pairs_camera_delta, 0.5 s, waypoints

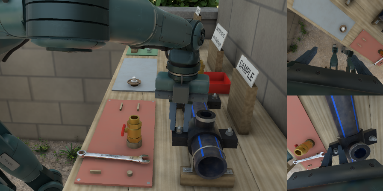R 83 68 634, 0 91 42, 98 8 -18, 19. L -124 -285 959, -1 91 42, 30 41 -86, 110. Base. Camera 413, 1 -91 -42

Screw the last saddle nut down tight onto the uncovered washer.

R: position x=+0 y=+1 z=-3 rotation rx=+0.7 ry=-20.7 rz=-9.7 | L: position x=+0 y=+0 z=+0 | base forward=+0 left=+0 turn_left=+0.0
